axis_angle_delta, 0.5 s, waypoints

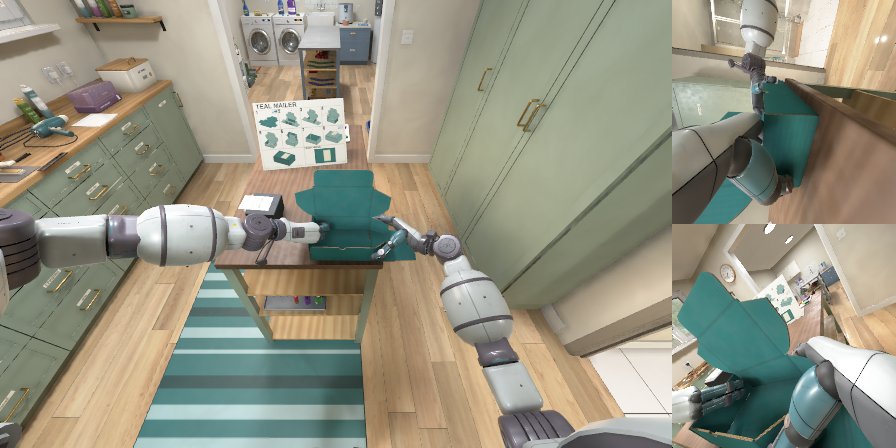R 656 -123 891, -3 92 -39, 100 3 -1, 119, tips 22 -24 146, 30 141 147, 6 140 148. L 695 81 887, 76 -15 -63, 13 99 -9, 16, tips 21 -43 152, 29 -81 154, 6 -76 154. Base. Head 0 47. Camera 109 0 1546, 68 0 -73, 0 -100 0

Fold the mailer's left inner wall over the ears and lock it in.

right position: 0.0 0.0 0.0; thumb: 0.0 0.2 0.1; index: 0.0 -0.2 0.0; middle: -0.1 0.0 0.0
left position: 0.0 0.2 0.0; rotation: 0.98 -0.04 0.17 0.2; gripper: 0.1; thumb: 0.2 -2.1 -0.7; index: 0.0 1.7 -0.5; middle: 0.0 0.7 -0.3
base: 0.0 0.0 0.0
